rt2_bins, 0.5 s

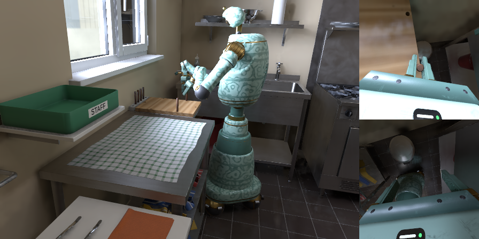R 465 -242 901, 0 0 -100, 0 -100 0, 110. L 386 69 948, 53 -19 -82, -34 -94 0, 13. Base. Camera -38 1885 1413, 23 -91 -34, -97 -26 3

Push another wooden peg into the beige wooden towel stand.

0 128 128 128 128 128 128 0 128 129 129 128 127 128 190 128 128 128
